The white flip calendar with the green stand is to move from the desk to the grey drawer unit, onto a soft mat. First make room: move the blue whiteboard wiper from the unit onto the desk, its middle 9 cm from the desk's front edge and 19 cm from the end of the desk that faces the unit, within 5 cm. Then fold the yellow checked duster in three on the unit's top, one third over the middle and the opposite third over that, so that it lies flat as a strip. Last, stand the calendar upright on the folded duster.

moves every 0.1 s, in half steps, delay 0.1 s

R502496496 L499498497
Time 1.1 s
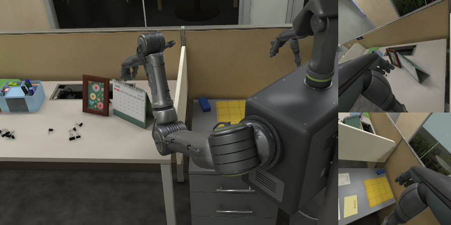C538 R606716612500600500436500577114t518487647i525624648m505625649r485625645l467623622e707652576 L458709573500600500564500423114t518513647i525376648m505375649r485375645l467377622e485721502

R502500496 L499502497
R502510496e501526503 L499512497e502512501
R502526496e500540500 L500528496e502528501
R502544496e502558501 L500544496e502544501
R502558496e501582503 L499558497e503556499
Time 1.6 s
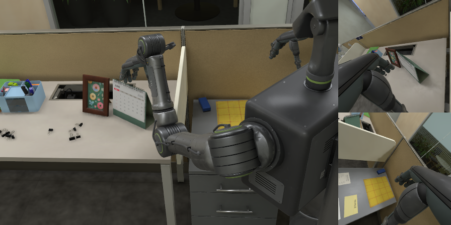C538 R606719612500600500436500577114t518487647i525624648m505625649r485625645l467623622e708655576 L458712573500600500564500423114t518513647i525376648m505375649r485375645l467377622e486723502

R502564496e503592504 L499564497e505562498
R502560496e501584503 L501560498e503560499
R502558496e501580503 L502558496e503558499
R502552496e499568502 L500552496e502554501
R502550496e499566502 L499552497e500554500
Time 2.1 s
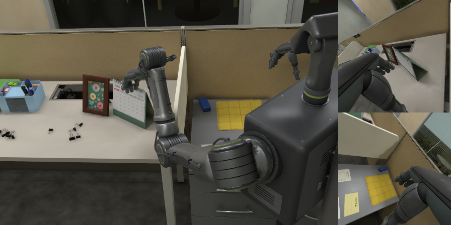C538 R606732612500600500436500577114t518487647i525624648m505625649r485625645l467623622e708669576 L458724573500600500564500423114t518513647i525376648m505375649r485375645l467377622e486735502

R502548496e499564502 L499550497e499552502
R502550496e499564502 L499550497e499552502
R502550496e499566502 L499552497e499554502
R502550496e499564502 L501552498e501554503
R502550496e499564502 L501552498e502554501
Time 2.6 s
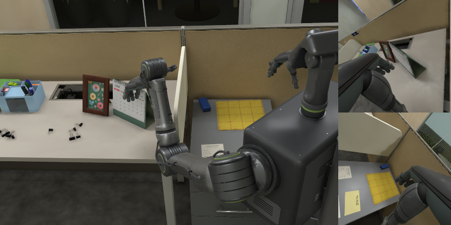C538 R606743612500600500436500577114t518487647i525624648m505625649r485625645l467623622e708680576 L458735573500600500564500423114t518513647i525376648m505375649r485375645l467377622e486746501

R502550496e499562502 L502550496e501552503
R502542496e498544499 L500542496e495546504
R502528496e498524499 L499530497e495534504
Re496510498 L499514497
hold
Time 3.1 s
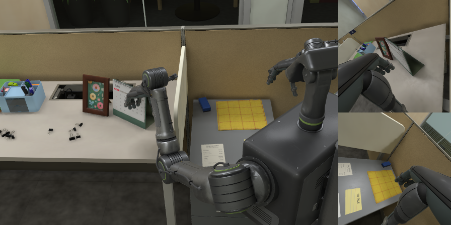C538 R606751612500600500436501577114t518487647i525624648m505625649r485625645l467623622e708688576 L458744573500600500564500423114t518513647i525376648m505375649r485375645l467377622e486756502

hold
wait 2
Rr500499500
Ri501500500m501500500r500479501l500494503
Ri502500500m502500500r501444487l503463507
Ri503500500m502500500r503427452l508430486
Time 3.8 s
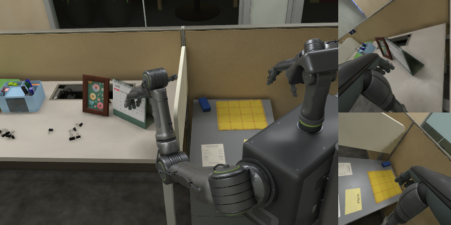C538 R606752612500600500436500577114t518487647i525624648m505625649r485620645l467622623e707688576 L458745573500600500564500423114t518513647i525376648m505375649r485375645l467377622e486757502

Rm502500500r503448439l508432453
Rr502479450l504463445
Rl501493462
Rl500501489
R501498498t500501500i500496501m500499500r500500497l501500496
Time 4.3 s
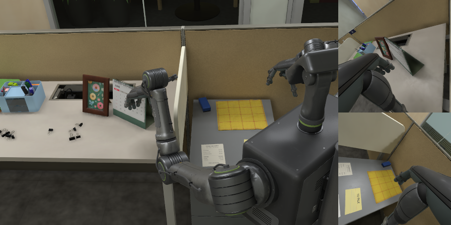C538 R606752612500600500436500577114t518487647i528624648m508625649r488548582l474546575e707688576 L458745573500600500564500423114t518513647i525376648m505375649r485375645l467377622e486757502

R488506510504496505500t500504501i500493501m500495500l501500498
R473516522506490510500t500508501i500490501m500492500
R459528535511486514500t500510501i500490500m500490500
R446536549513482518500t500511500i500490499m500489500
R435544557518478523500t500511500i500491500m500489500
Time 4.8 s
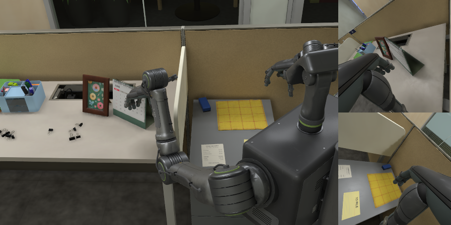C538 R602754615496600502433496574102t518495648i528613650m507617649r488547579l475546571e707702578 L458745573500600500564500423114t518513647i525376648m505375649r485375645l467377622e486757502

R424550565520476526500t500509500i500497500m500495500
R415556573522474532500t500504500i500497500m500495500
R409562581524470532500i500499500m500499500
R404566586525470535500t500508500i500495500m500495500r500501498l500501498
R404566586526468533500t500502500i500499500m500498500r500501500l500500499
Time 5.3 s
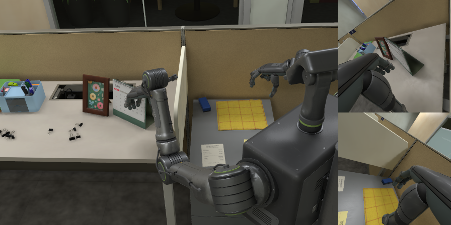C538 R586764629477597512424475560082t518506648i528604649m507606649r488547579l475546571e696740578 L458745573500600500564500423114t518513647i525376648m505375649r485375645l467377622e486757502

R404566586526470529500t500505500i500497500m500497500r500500499
R405564584527470523500t500497500i500501500m500499500r500500501
R403564583528470515500i500501500m500499500
R396568584532466503500m500501500
R387570584537464490500
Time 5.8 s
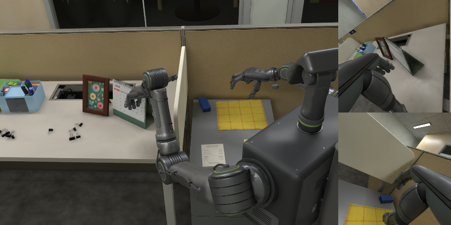C538 R566778647456588519420452536076t518509648i528603649m507603649r488548578l474546570e673766577 L458745573500600500564500423114t518513647i525376648m505375649r485375645l467377622e486757502

R380572580541462476500
R381570574545464465500
R387564563545466456500
R397558555544470449500
R409550546541474447500
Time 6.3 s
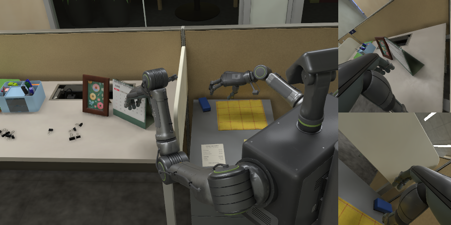C538 R542793664463587532408461501078t518508648i528603649m507604649r488548578l474546571e637771585 L458745573500600500564500423114t518513647i525376648m505375649r485375645l467377622e486757502

R423542537538478448500
R441534528532484456500
R456524520525488465500
R475514514516494477500
R488504505
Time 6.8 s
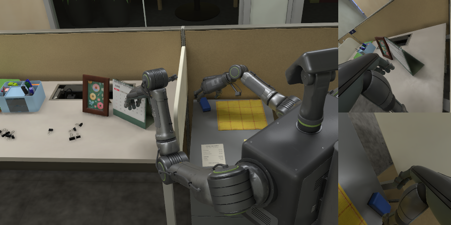C538 R528802672485586549402494480078t518508648i528603649m507604649r488548578l474546571e611766588 L458745573500600500564500423114t518513647i525376648m505375649r485375645l467377622e486757502

hold
hold
hold
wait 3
R502494496
hold
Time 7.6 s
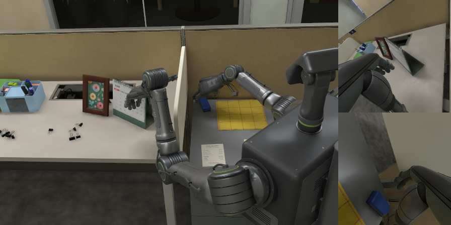C538 R526803673489584553402500479078t518508648i528603649m507604649r488548578l474546571e608765588 L458745573500600500564500423114t518513647i525376648m505375649r485375645l467377622e486757502

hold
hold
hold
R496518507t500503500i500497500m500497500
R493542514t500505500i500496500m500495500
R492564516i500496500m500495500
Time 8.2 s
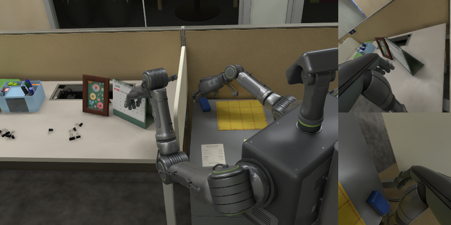C538 R527803673489584553402500479078t518508648i528603649m507604649r488548578l474546571e608765588 L458745573500600500564500423114t518513647i525376648m505375649r485375645l467377622e486757502

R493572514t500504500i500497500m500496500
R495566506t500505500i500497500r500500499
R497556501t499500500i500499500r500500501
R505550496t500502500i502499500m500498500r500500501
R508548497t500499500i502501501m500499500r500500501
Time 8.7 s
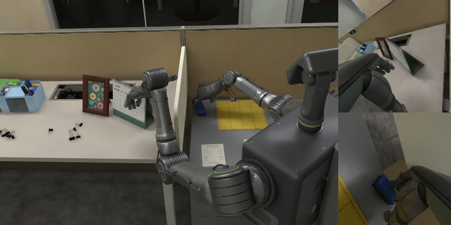C538 R524813676487584553402498479065t518515648i525597649m507598649r488548578l474546570e603763588 L458744572500600500564500423114t518513647i525376648m505375649r485375645l467377622e486757502

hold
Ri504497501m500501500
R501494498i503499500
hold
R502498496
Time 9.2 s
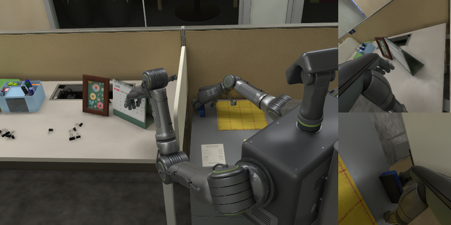C538 R525819677488584552402499479066t518514648i528598650m507598649r488548579l474546571e603764588 L458745573500600500564500423114t518513647i525376648m505375649r485375645l467377622e486757502

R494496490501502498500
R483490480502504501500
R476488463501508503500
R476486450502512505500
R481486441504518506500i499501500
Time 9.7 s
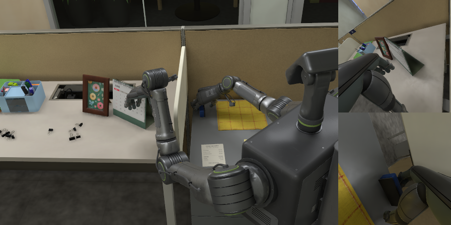C538 R523819674489584553402499481066t518514648i529597649m507598649r488548579l474546571e603766586 L458745573500600500564500423114t518513647i525376648m505375649r485375645l467377622e486757502

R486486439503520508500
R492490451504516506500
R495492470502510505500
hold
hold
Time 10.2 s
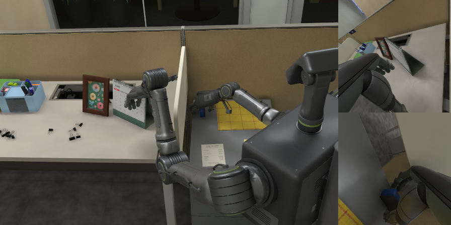C538 R521817665491583555400495492066t518514648i528598649m507598649r488548579l475546571e606777577 L458745573500600500564500423114t518513647i525376648m505375649r485375645l467377622e486757502

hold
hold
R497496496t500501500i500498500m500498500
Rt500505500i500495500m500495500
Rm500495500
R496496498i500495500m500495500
